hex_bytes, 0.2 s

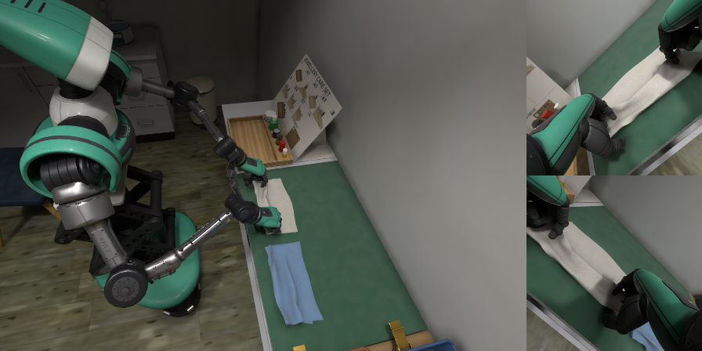R 54 848 489, 1 100 0, 93 -1 36, 25, tips 15 19 125, 15 74 125, 7 43 74, -10 41 66, -21 39 60. L 11 848 672, 2 100 -1, -100 2 -8, 21, tips 16 -23 124, 15 -73 125, 7 -43 74, -10 -41 66, -21 -39 60. Base. Camera 863, 4 76 65, 100 -5 0

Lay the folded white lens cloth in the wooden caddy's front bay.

800800800800800800CA17FF8167F7800800800800800800800800800800800800800800800800800800C8A7F581E7FF800800800800800800800800800800800800800800800
